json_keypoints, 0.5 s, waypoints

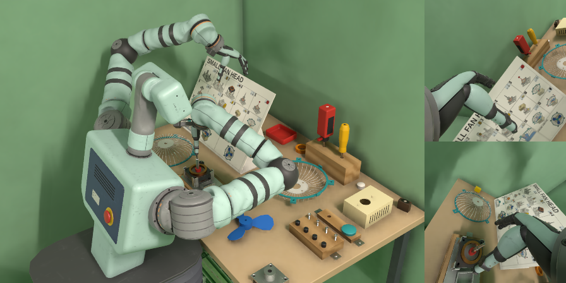R 350 139 161, -10 5 -99, 50 87 -1, 81, tips 13 -10 103, 20 90 104, 5 90 105. L 553 222 313, 0 0 -100, -99 17 0, 81, tips 13 10 103, 18 -89 104, 3 -90 105. Base. Camera -285 -1021 1006, 43 72 -54, 84 -54 -5
{"right": {"points": [361.8, 133.6, 280.3, 324.9, 95.8, 161.4, 375.2, 182.9, 160.6], "thumb": [13.0, -10.5, 103.2], "index": [20.3, 89.6, 104.2], "middle": [5.2, 89.6, 105.3]}, "left": {"points": [552.9, 222.5, 432.7, 503.8, 230.6, 312.4, 603.0, 213.5, 312.9], "thumb": [12.7, 10.3, 103.3], "index": [17.8, -89.0, 104.3], "middle": [3.4, -89.5, 105.3]}, "base": [0.0, 0.0, 0.000]}

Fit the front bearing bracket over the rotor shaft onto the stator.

{"right": {"points": [388.9, 93.3, 277.6, 359.6, 63.8, 158.4, 396.9, 132.7, 158.0], "thumb": [13.1, 6.5, 104.7], "index": [20.2, 75.0, 105.7], "middle": [5.2, 76.5, 105.3]}, "left": {"points": [553.2, 222.4, 432.4, 504.1, 230.7, 312.2, 603.2, 213.5, 312.6]}, "base": [0.1, -0.1, 0.000]}
